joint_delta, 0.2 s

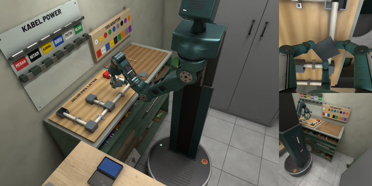R joints 94 38 107 -17 -107 -164, 16 -478 963, 1 -1 -100, 51 86 0, 60, tips 0 -39 152, 31 18 152, -34 20 152. Torso joints 613. Base. Camera 843 150 1823, -63 -36 -68, -44 90 -6

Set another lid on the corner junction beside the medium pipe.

R500500499500501500485t500509498i494494498m510490497 B532498430
